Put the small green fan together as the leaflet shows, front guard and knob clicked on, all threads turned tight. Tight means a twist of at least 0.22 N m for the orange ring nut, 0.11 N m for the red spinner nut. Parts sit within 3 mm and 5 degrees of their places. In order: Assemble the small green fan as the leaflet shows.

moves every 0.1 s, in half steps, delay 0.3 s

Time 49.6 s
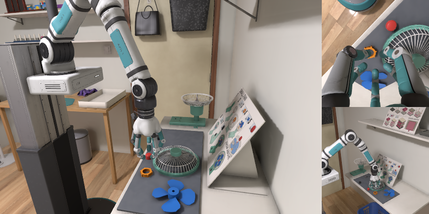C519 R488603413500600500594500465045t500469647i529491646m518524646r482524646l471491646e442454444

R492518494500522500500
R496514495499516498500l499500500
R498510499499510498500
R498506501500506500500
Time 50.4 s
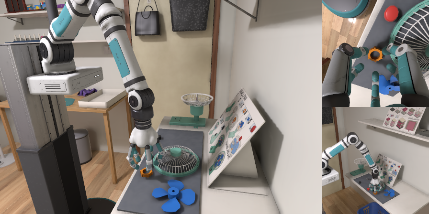C519 R486610409500600500580500440058t500463646i535488646m522530646r479530646l465489646e444459439

R498504501t500502500i498501500m499498500r501498500l502501500
R498512501t500503499i496502499m498497499r502497499l504501499
R498522501t500501500i499500500m500500501r500500501l501500500
R498528501500498500500t500501500i499500500m500499500r500499500l501500500
R498528501t500505499i493502498m496494498r504494498l507502498
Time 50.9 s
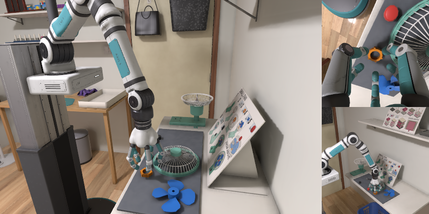C519 R486611409500600500580500440057t500463646i535488646m522530646r479530646l465489646e444460439

R498524501t500500501i500500501m500499500r500499500l500500501
R496518501t500503501i497501501m498498501r502498501l502501501
R498510501t500503500i498501501m499499501r501499501l502501501
Rt500505500i495502500m498497501r502497501l504501500
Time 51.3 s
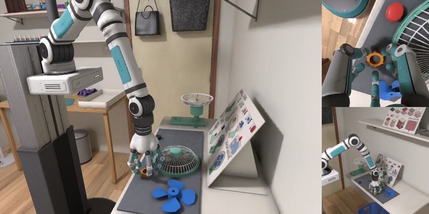C519 R486616409500600500581500441052t500466646i532489646m520528646r480527646l468490646e446464438

Rt500505500i495502500m497496500r503496500l505501500
Rt500504500i495502500m500501500r503496500l501500500
Rt500501499i499500499m499499499r501499499l501501499
Rt500505497i492502496m494493496r505493496l508503496
